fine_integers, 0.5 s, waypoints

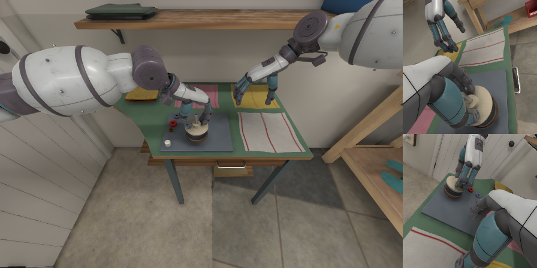R 745 -208 896, -1 0 -100, 9 100 0, 96, tips 21 -1 153, 34 116 155, 9 116 155. L 661 20 856, 0 -1 -100, -50 87 -1, 40, tips 21 -28 153, 34 -88 154, 9 -88 154. Base. Head 0 48. Camera 254 0 1238, 67 0 -74, 0 -100 0
74470,-20763,89565,-1394,-31300,67,9616,2121,-67,15322,3379,11569,15493,887,11609,15468,66108,1952,85600,8114,-30318,124,4008,2134,-2765,15278,3388,-8823,15429,896,-8802,15450,0,0,0,10,8381

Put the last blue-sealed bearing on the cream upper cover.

74465,-20766,89575,-1395,-31300,66,9636,2128,-56,15326,3370,11556,15484,880,11696,15468,66679,2326,91883,7984,-30364,145,4672,2123,-2445,15275,3390,-9122,15431,900,-9184,15453,11,-10,0,-10,8378
